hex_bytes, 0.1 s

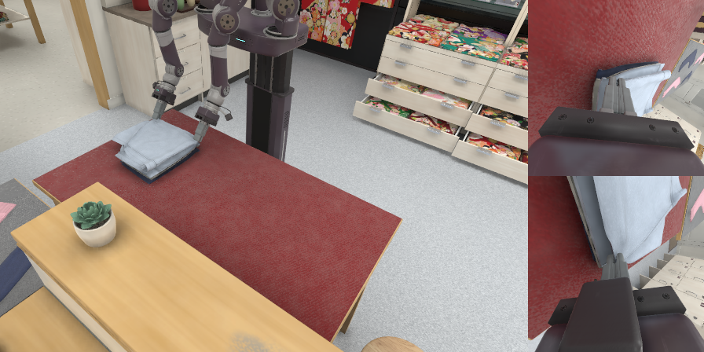R -431 840 1353, -33 75 -58, -44 -66 -60, 4. L -228 840 1202, -38 76 -52, -46 -65 -61, 3. Base. Camera 907, 3 65 76, 100 -5 0

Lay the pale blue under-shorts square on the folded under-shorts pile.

8007EB7F6800800800FFF8007F37FF7FB8027F2FFF800800800
